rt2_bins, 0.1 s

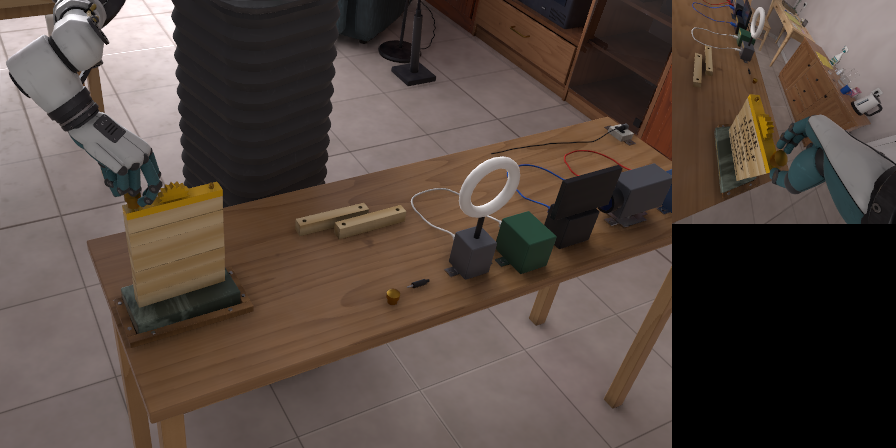R 450 -589 273, 0 0 -100, 82 57 0, 30, tips 16 24 125, 24 69 125, 6 69 125, -10 40 66, -21 39 59. Base. Camera 1297 -975 968, -55 54 -63, 65 75 8

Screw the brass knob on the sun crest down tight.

0 128 129 128 127 128 134 177 128 128 128 128 128 128 128 128 128 128 128 128 128 128 128 128 128 128
